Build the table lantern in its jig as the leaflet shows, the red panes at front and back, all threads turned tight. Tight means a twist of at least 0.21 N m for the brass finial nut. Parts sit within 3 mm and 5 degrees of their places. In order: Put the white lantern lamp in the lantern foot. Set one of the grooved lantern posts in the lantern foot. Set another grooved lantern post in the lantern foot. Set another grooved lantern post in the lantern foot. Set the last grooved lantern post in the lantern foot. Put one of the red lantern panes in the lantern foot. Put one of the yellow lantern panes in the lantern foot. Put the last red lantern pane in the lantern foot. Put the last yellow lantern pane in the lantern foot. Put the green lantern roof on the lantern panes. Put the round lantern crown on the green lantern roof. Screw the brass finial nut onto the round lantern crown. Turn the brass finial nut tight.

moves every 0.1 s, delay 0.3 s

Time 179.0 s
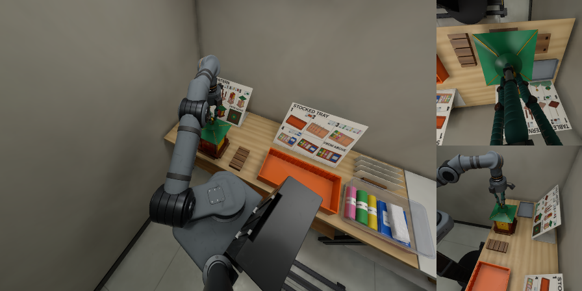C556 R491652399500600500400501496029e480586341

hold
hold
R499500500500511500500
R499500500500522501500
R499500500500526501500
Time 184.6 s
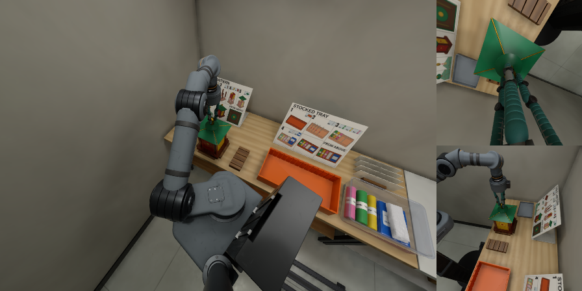C556 R491652398500600500547500412029e479578341

R500500500500550500500
R500500500500549500500
R500500500500542500500
R500500500500536500500e501509502
R500500500500534500500
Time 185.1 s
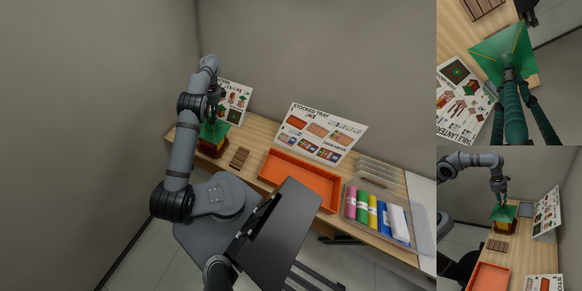C556 R491652398500600500460500409029e480581341

R500500500500535500500
R500500500500535501500
R500500500500534501500
R500500500500533500500
R500500500499533500500
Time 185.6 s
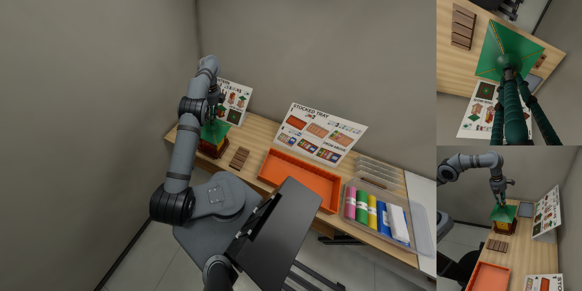C556 R491652399500600500412500452030e480585341

R500500500500533500500
R500500500500531501500
R500500500500520500500
hold
hold
